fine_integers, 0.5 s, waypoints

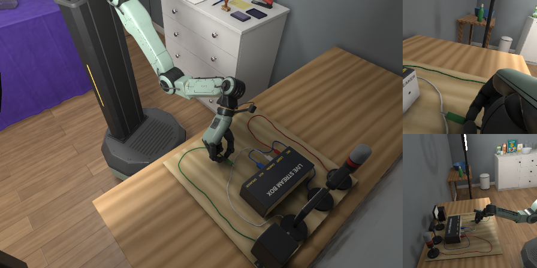R 697 -287 797, 42 -19 -89, -42 -91 0, 0, tips 22 44 129, 25 63 131, 8 53 80, -13 49 72. Camera 868 -797 1577, -30 57 -77, 88 47 1
69650,-28676,79709,28881,-6436,7021,0,2205,4373,12873,2527,6268,13107,830,5258,8018,-1337,4910,7152

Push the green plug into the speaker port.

74440,-32897,79909,28856,-6886,6742,81,2312,5403,12388,2702,5259,12522,831,5360,7588,-1339,5205,6787
